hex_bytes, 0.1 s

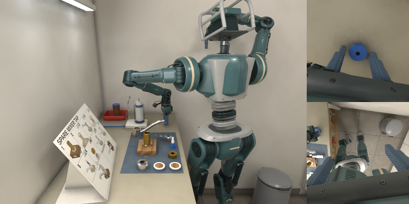R 411 37 1348, 0 100 0, 95 0 32, 110. L 80 543 1264, 0 100 -1, -16 2 99, 50. Base. Camera 570, -1 30 95, 100 2 0

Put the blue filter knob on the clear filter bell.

8008008008008008000008007FF8288008008008C7800800800
